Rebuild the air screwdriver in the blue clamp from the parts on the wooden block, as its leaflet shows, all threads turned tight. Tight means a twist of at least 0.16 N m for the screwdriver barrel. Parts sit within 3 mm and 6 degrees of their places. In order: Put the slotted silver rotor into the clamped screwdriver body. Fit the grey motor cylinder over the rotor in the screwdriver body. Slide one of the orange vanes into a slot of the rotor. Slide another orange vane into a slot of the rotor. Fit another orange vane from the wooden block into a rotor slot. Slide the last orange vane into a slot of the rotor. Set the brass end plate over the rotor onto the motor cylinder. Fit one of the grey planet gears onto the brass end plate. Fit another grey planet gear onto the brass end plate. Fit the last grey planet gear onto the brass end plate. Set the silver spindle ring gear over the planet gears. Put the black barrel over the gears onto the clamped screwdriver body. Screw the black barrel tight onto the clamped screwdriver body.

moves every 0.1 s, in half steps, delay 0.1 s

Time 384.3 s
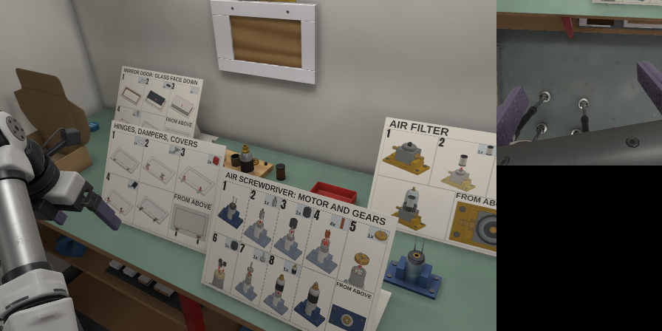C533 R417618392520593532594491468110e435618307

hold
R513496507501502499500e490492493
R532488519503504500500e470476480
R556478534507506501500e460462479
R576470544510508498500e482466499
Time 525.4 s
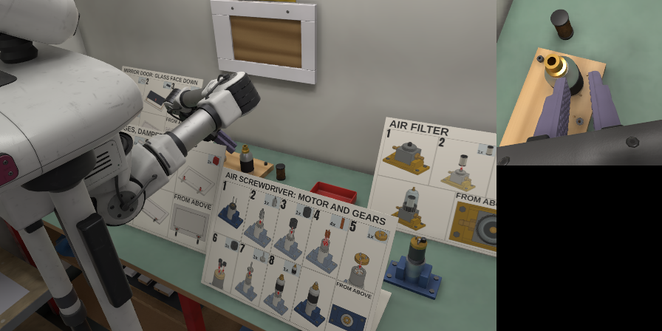C533 R473677541568572489484500401020e484601478

R474580528501492501500
R484560520
R493532510
R496512502500498500500
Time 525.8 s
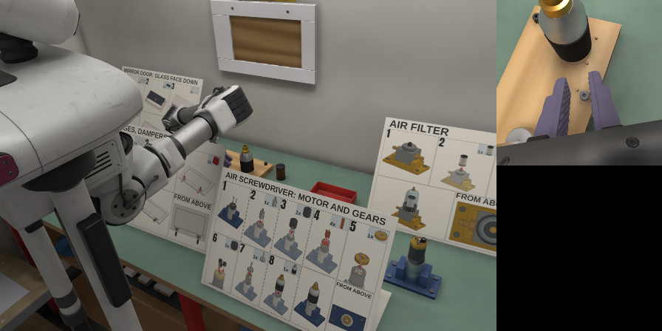C533 R468692547568572492488500401020e479612486

R500500500
hold
hold
hold
R501512499
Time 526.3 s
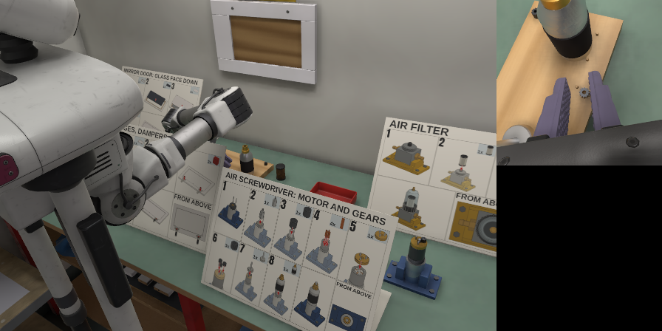C533 R468692547569572492488500401020e478613486

R504524498
R503528500
R500524500503500500500
R499514499
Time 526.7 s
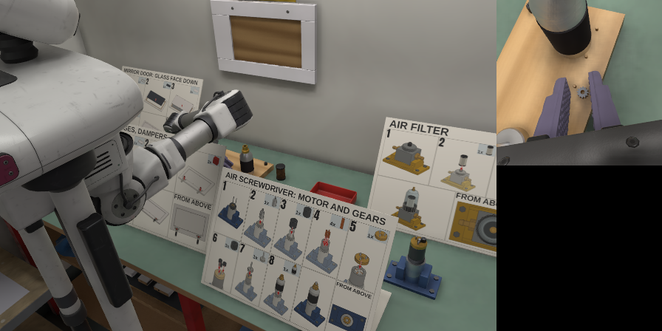C533 R468697547569572492488500401020e478615486

R500506500500500500500
hold
R500500500
R500500500500500500480
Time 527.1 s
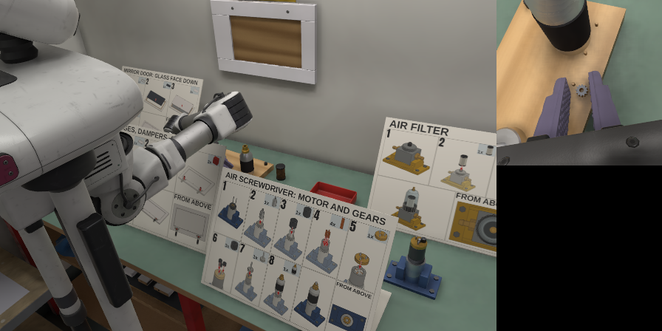C533 R468698546569572493488501401020e478616487

hold
R500500500
hold
hold
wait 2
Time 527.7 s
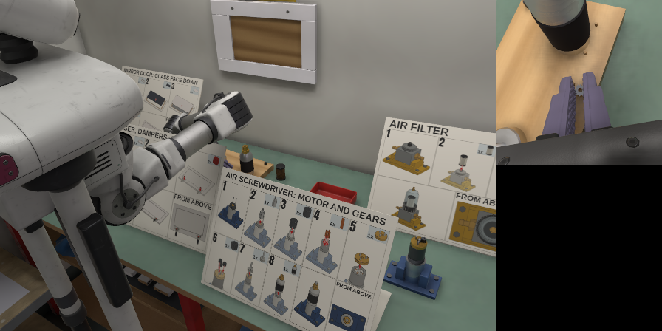C533 R468698546569572493488501401010e478616487

hold
R501478499500502500500
R503454497500504500500
R511426488500508500500
R522412474500510500500
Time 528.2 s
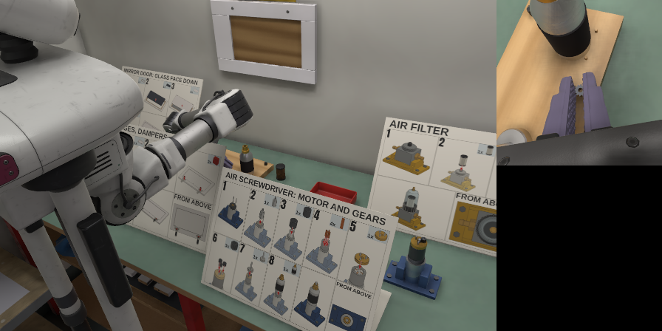C533 R469694546569572492487501401009e479614486

R533406462500512500500e517412461
R541410454500514500500e519412454
R551418443499514499500e528428441
R560432433497514500500e538448431
